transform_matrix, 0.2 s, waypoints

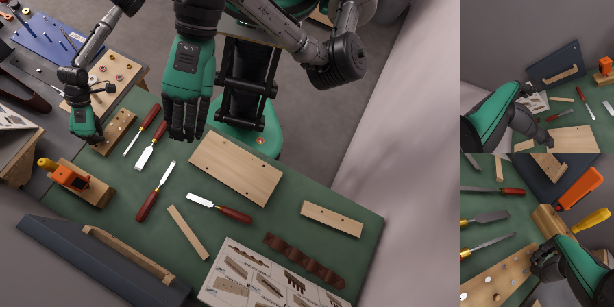R 467 -427 862, 0 0 -100, 97 22 0, 1, tips 15 37 124, 23 53 125, 7 53 125, -10 40 64, -22 39 57. L 493 -62 1293, 0 0 -100, -100 0 0, 96, tips 15 12 123, 21 -106 124, 4 -106 125, -13 -107 122, -28 -104 102. Base. Camera 714 62 1732, -33 -5 -94, -25 97 4
right matrix: -0.223 0.975 -0.001 0.467 0.975 0.223 -0.001 -0.427 -0.001 -0.001 -1.000 0.862; gripper: 0.001; thumb: 0.015 0.037 0.124; index: 0.023 0.053 0.125; middle: 0.007 0.053 0.125; ring: -0.010 0.040 0.064; little: -0.022 0.039 0.057
left matrix: 0.001 -1.000 -0.005 0.493 -1.000 -0.001 0.001 -0.062 -0.001 0.005 -1.000 1.293; gripper: 0.096; thumb: 0.015 0.012 0.123; index: 0.021 -0.106 0.124; middle: 0.004 -0.106 0.125; ring: -0.013 -0.107 0.122; little: -0.028 -0.104 0.102
base: 0.000 0.000 0.000

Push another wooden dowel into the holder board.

right matrix: -0.223 0.975 -0.001 0.467 0.975 0.223 -0.001 -0.427 -0.001 -0.001 -1.000 0.864; gripper: 0.000; thumb: 0.015 0.039 0.124; index: 0.023 0.052 0.125; middle: 0.007 0.051 0.126; little: -0.021 0.039 0.057
